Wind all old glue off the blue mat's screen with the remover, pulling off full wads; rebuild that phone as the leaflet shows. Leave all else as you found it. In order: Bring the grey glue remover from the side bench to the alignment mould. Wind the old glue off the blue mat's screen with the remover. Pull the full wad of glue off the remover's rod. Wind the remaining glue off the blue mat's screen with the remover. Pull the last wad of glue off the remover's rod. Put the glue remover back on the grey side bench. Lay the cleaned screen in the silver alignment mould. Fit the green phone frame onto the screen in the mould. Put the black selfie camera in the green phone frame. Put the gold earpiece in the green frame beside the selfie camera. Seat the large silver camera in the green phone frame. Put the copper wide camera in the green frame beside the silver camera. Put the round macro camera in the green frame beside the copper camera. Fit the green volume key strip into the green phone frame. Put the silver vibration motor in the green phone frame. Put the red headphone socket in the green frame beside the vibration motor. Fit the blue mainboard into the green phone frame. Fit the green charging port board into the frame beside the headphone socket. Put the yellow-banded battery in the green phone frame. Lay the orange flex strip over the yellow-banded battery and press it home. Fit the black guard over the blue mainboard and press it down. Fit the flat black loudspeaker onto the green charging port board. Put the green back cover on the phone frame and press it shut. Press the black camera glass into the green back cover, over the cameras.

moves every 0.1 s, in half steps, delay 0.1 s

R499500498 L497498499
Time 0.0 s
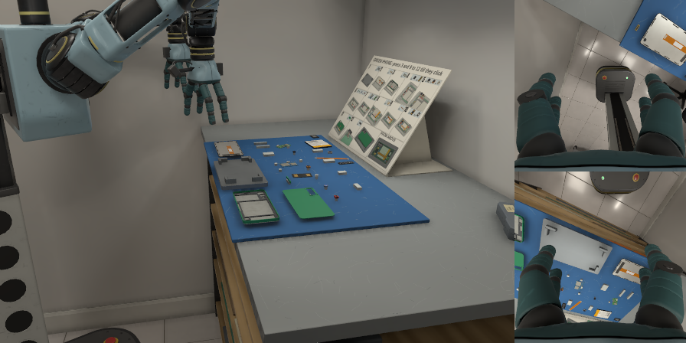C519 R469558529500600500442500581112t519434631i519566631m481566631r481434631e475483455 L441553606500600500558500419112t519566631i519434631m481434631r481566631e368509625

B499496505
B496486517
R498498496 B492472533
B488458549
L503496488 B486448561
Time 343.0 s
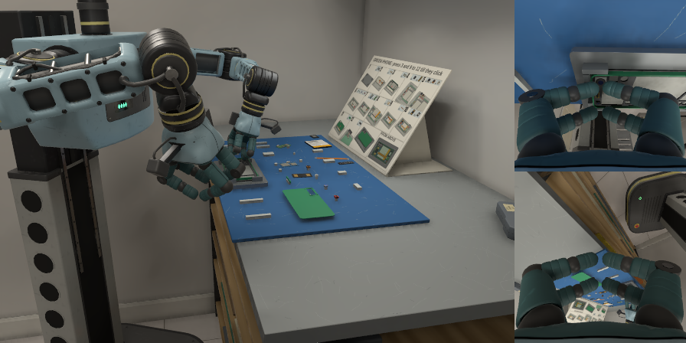C519 R483564409514594531409500542004t519490609i519510609m481509609r481490609e400527382 L487592537467594493520500402003t519510609i519491607m481490609r481509609e481537613

Lt500499499i500500501m500501500r500499500
Lt500497497i500502499m500502498r500498498
Lm500502497r500498497
L496500502t500496498i500503499r500497497
Lm500502498
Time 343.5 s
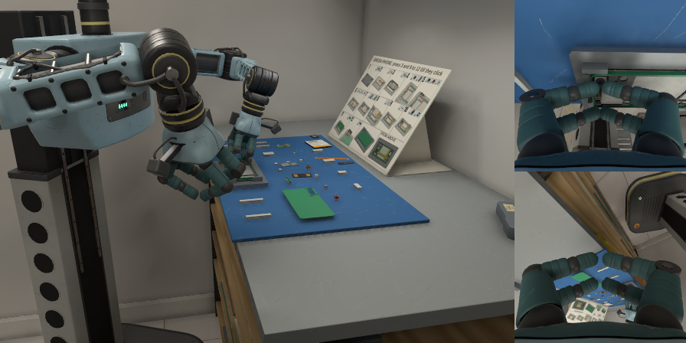C519 R483564409514594531409500542004t519490609i519510609m481509609r481490609e400527382 L487592537466594493520500402002t519509610i519491607m481493608r481506608e481537613

L499500503500498500500
L501500502
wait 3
Lt500497498i500502499r500498499
Lt500499500i500501500m500501500r500499500
Lt500501500i500499500m500499500r500501500
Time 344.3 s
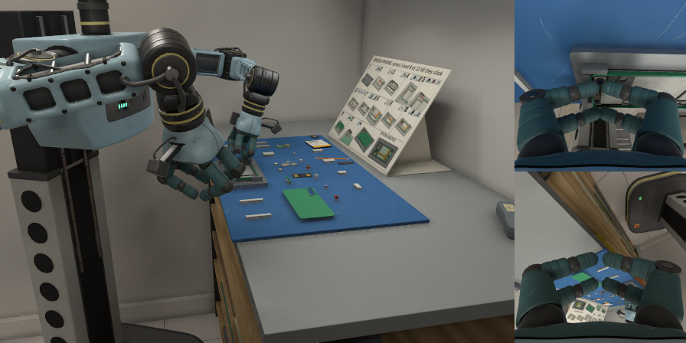C519 R483564409514594531409500542004t519490609i519510609m481509609r481490609e400527382 L487592537467594493520500402002t519509610i519491608m481493608r481506608e481537613

Lt500503500i500497500m500497500r500503500
hold
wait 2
Li500498501
L498498501i500498501
L498490501i500497502
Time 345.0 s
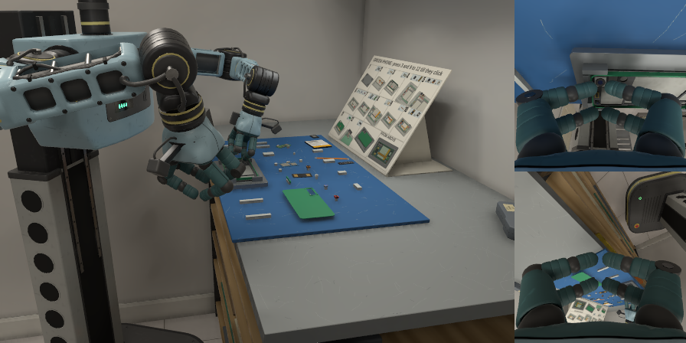C519 R483564409514594531409500542004t519490609i519510609m481509609r481490609e400527382 L487592537467594493520500402007t519512610i519489607m481491608r481509608e481537613

L496480502
L497468504i500500501m500499500r500502500
L499460503i500502500m500498500
L499468503t500500499i500502500m500498501r500502501
hold
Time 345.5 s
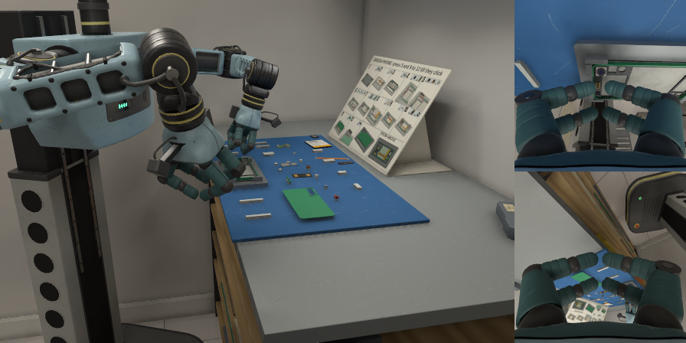C519 R483564410514594531409500542004t519490609i519510609m481509609r481490609e400527382 L487587537467594493520500402008t519512610i519488608m481489608r481511608e481536614

L498494501
hold
hold
L493508499t500495500i500504500m500505500r500495500
L488518497
L483524497t500495500i500504500r500495500
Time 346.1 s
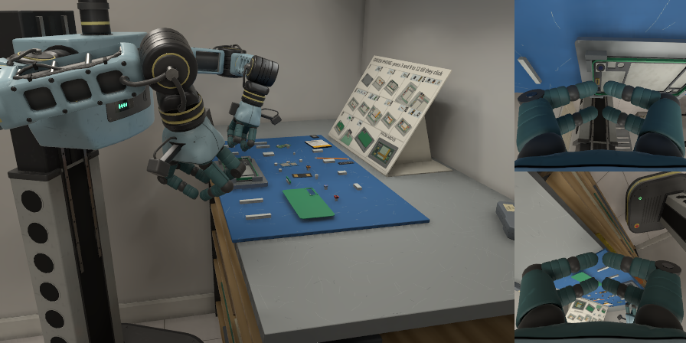C519 R483564409514594531409500542004t519490609i519510609m481509609r481490609e400527382 L487586537467594493520500402003t519510609i519490608m481491609r481509609e481535613

L483524497t500495500i500504500m500504500r500496500
L487516500t500499499i500501500m500501499r500499499
Lt500498498i500504498m500504497r500496497
Li500503498m500503498r500497498
Lt500498499
